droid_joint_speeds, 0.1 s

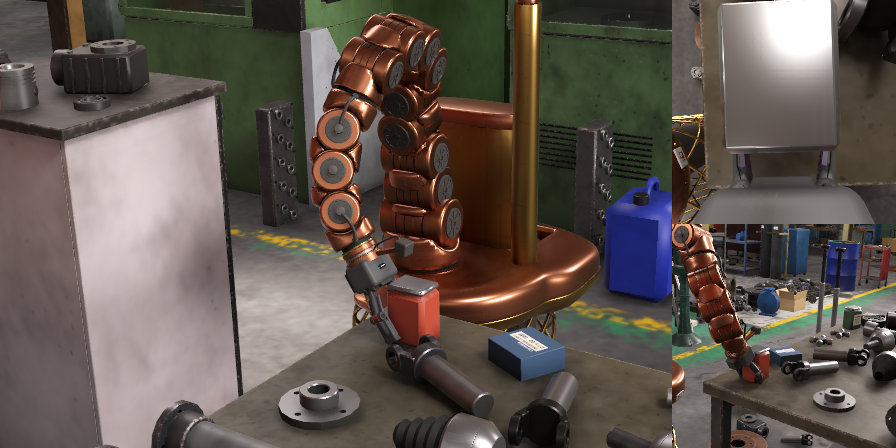R joints -3 5 -9 33 -110 -18 -136, 420 201 17, 0 56 -83, 100 0 0, 60. Torso joints 528. Camera 1856 1176 824, -75 -58 -33, -60 80 -4

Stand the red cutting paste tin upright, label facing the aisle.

[0.00, 0.00, 0.00, 0.00, 0.00, 0.00, 0.00, 0.24, 0.000]
